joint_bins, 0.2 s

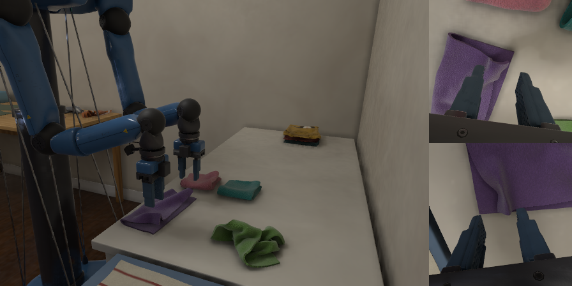R joints -10 6 103 0 -109 10, 463 -146 889, 0 0 -100, -1 100 0, 40. L joints -23 13 94 0 -107 -64, 481 46 893, 1 0 -100, 100 4 1, 40. Torso joints 736. Base. Camera 898 -823 1287, -34 90 -28, 93 36 2

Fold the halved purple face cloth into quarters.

139 126 134 127 128 109 116 120 128 129 127 129 159 110 128 128 128 128
